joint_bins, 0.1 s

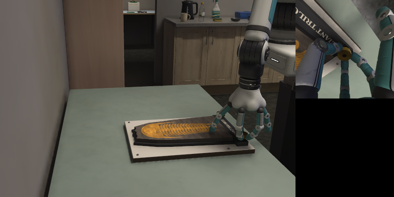R joints -48 32 123 0 24 -36, 346 315 901, 0 0 -100, 11 99 0, 25, tips 0 -21 146, 89 -29 145, 12 15 146, -12 17 146, -89 -29 145. Torso joints 762. Base. Camera 778 1144 1332, -15 -93 -34, -99 16 1

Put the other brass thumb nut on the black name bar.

128 128 128 128 128 168 16 128 128 128 128 128 128 128 128 128 128 128 128 128 128 128 128 128 128 128
